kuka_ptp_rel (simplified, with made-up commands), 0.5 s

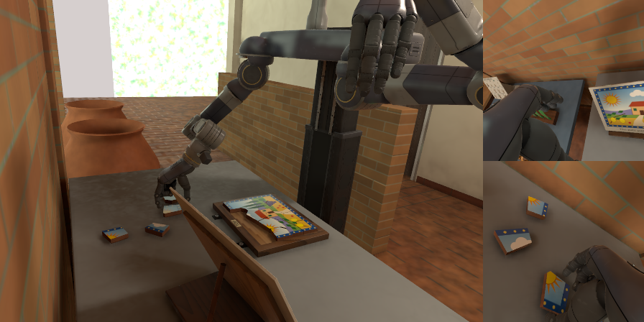R joints 46 42 -100 110 4 -96 84, 431 -129 31, 0 0 -100, 91 -40 0, 40, tips 15 9 124, 15 84 125, 6 44 75, -10 40 66, -22 39 60. L joints 81 103 -43 98 81 -109 44, 402 411 443, 0 0 -100, -87 -50 0, 96, tips 15 12 123, 21 -106 124, 4 -106 125, -13 -107 122, -28 -104 102. Torso joints 582. Base. Camera 829 689 475, -59 -74 -32, -79 61 6

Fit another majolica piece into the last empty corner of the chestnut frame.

R: PTP_REL {A1 0.81, A2 -0.21, A3 -2.28, A4 -1.58, A5 -0.74, A6 2.15, A7 1.34}
R: GRIP(27.8)
R: SET_thumb({thumb_x -0.1, thumb_y 5.8, thumb_z 0.0})
R: SET_index({index_x 0.0, index_y -8.7, index_z 0.0})
